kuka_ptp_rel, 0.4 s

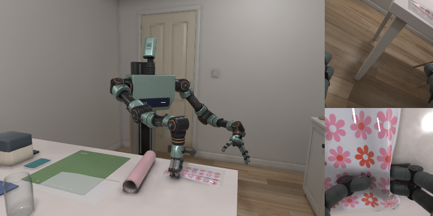R joints 60 -12 36 -6 -97 56, 673 -117 0, 0 0 -100, 68 -73 0, 23, tips 0 -19 128, 12 20 130, -12 21 130. L joints 4 39 87 92 -55 51, 579 320 -15, 61 -63 -47, -50 -77 40, 126, tips 0 75 145, 12 -74 147, -12 -74 147. Torso joints 558. Camera 1450 -559 458, -89 42 -17, 42 91 1

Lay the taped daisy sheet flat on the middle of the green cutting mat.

R: PTP_REL {A1 -0.03, A2 0.00, A3 0.26, A4 -0.01, A5 -0.23, A6 -0.03}
R: GRIP(15.2)
R: SET_thumb({thumb_x 0.0, thumb_y 3.3, thumb_z 1.2})
R: SET_index({index_x 0.0, index_y -3.2, index_z 0.9})
R: SET_middle({middle_x 0.0, middle_y -4.8, middle_z 1.0})
